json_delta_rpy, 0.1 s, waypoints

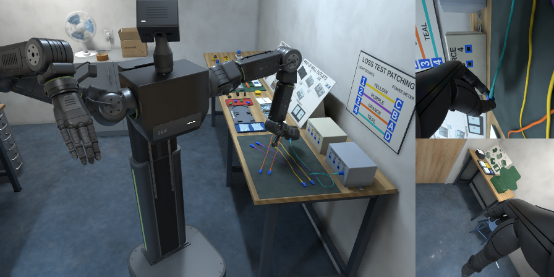R 360 -349 482, 0 0 -100, 100 0 0, 81, tips 13 -10 103, 18 89 104, 3 90 105, -11 90 102, -24 88 86. L 129 619 43, -53 48 -70, -67 -74 0, 2, tips 13 -28 105, 13 -48 106, 6 -37 55, -8 -34 49, -18 -34 45. Base. Camera 967 -453 836, -71 48 -52, 57 82 -1

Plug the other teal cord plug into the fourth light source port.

{"right": {"position": {"x": -0.7, "y": 0.4, "z": 0.3}, "rotation": {"roll": 0.1, "pitch": -0.1, "yaw": 0.0}}, "left": {"position": {"x": 12.2, "y": 3.8, "z": 15.2}, "rotation": {"roll": -0.1, "pitch": 0.1, "yaw": -15.6}, "grip": 0.00, "thumb": {"thumb_x": 1.1, "thumb_y": -7.4, "thumb_z": -2.1}, "index": {"index_x": 0.9, "index_y": 6.9, "index_z": -2.0}, "middle": {"middle_x": 0.0, "middle_y": 0.0, "middle_z": 0.4}, "ring": {"ring_x": -0.6, "ring_y": -1.6, "ring_z": 0.1}, "little": {"little_x": 0.0, "little_y": 0.0, "little_z": 1.0}}, "base": {"forward": 0.0, "left": -0.1, "turn_left": 0.0}}
